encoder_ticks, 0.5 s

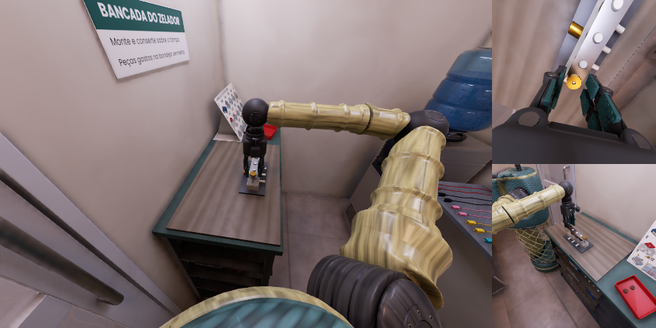R joints 132 75 61 131 -75 -92 85, 519 -354 124, 0 0 -100, -53 -85 0, 37. Torso joints 562. Head -34 38. Camera 122 -50 543, 65 -44 -62, -56 -83 0
3545,2905,2745,3537,1195,997,3019,37,562,1660,2480

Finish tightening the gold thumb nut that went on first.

3611,2935,2814,3513,1278,884,2996,80,563,1661,2480
